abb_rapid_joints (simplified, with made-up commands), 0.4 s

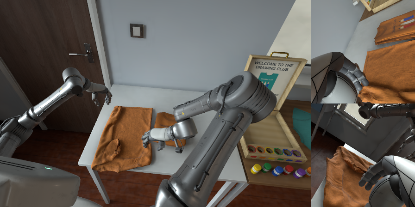R joints 120 57 -147 113 -143 -26 -129, 492 -173 102, 2 17 -99, 14 98 17, 50, tips 13 18 134, 25 84 136, 6 85 135, -11 85 131. L joints 53 41 -31 102 68 -81 1, 695 145 164, 0 0 -100, -60 80 0, 32, tips 15 -26 134, 25 -75 136, 6 -75 135, -11 -75 132. Torso joints 633. Base. Camera 25 -223 863, 71 7 -70, 13 -99 4
T_ROB_R: MoveAbsJ [119.8,57.1,-146.5,112.9,-142.8,-26.0,-128.6], v10, fine, tool0;
T_ROB_R: g_MoveTo 50.1;
T_ROB_R: Set_thumb [13.2,17.9,134.2];
T_ROB_R: Set_index [24.5,83.8,136.0];
T_ROB_R: Set_middle [6.3,84.7,135.5];
T_ROB_R: Set_ring [-11.2,85.0,131.2];
T_ROB_L: MoveAbsJ [52.8,40.8,-30.9,102.1,67.8,-80.9,0.9], v10, fine, tool0;
T_ROB_L: g_MoveTo 32.5;
T_ROB_L: Set_thumb [14.5,-26.2,134.4];
T_ROB_L: Set_index [24.5,-75.2,135.8];
T_ROB_L: Set_middle [6.3,-74.5,135.2];
T_ROB_L: Set_ring [-11.3,-75.4,131.6];
Set_torso [633.3];
Set_base [0.0,0.0,0.0];

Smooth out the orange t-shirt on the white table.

T_ROB_R: MoveAbsJ [118.7,52.9,-146.5,113.5,-142.2,-20.7,-128.4], v80, fine, tool0;
T_ROB_R: g_MoveTo 37.9;
T_ROB_R: Set_thumb [13.9,25.7,133.8];
T_ROB_R: Set_index [24.5,75.6,135.5];
T_ROB_R: Set_middle [6.3,79.5,135.5];
T_ROB_R: Set_ring [-11.2,78.5,131.2];
T_ROB_L: g_MoveTo 32.3;
T_ROB_L: Set_thumb [14.6,-25.7,134.2];
T_ROB_L: Set_index [24.6,-75.2,135.9];
T_ROB_L: Set_middle [6.4,-74.5,135.2];
T_ROB_L: Set_ring [-11.3,-74.6,131.6];
Set_base [-0.2,0.1,0.0];
